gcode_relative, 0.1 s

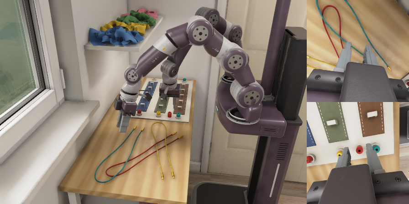R 374 -16 73, -1 -28 -96, -100 1 0, 36. L 534 305 129, 22 13 -97, 48 -87 -1, 29. Base. Camera 271 1201 713, 13 -88 -46, -99 -15 0

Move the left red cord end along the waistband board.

T1 G91 G1 X-0.2 Y1.0 Z-0.1 A-0.2 B-0.1 C0.0 S36.4
